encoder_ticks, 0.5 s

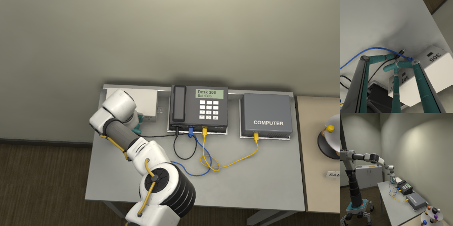R joints 90 17 -122 80 91 -55 35, 662 -67 15, 8 2 -100, 87 48 8, 30, tips 0 -15 199, -29 -17 167, -13 7 199. Torso joints 419. Base. Camera 267 -347 1248, 38 12 -92, 29 -96 -1
3073,2243,656,2953,3084,1423,2445,30,0,-15,199,-29,-17,167,-13,7,199,419,0,0,2048

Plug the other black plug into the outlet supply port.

3072,2243,655,2954,3082,1425,2445,25,0,-10,200,-31,-18,157,-8,5,200,419,0,0,2048
